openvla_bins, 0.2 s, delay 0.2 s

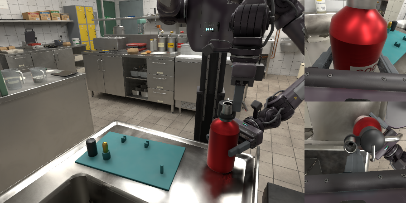R 224 13 499, 3 92 38, 38 -36 85, 0. L 214 133 591, -89 34 -32, -43 -33 84, 84. Base. Camera 1299, -3 -93 -38

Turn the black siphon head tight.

114 122 144 128 128 128 2 128 128 128 128 128 128 139 128 128 128
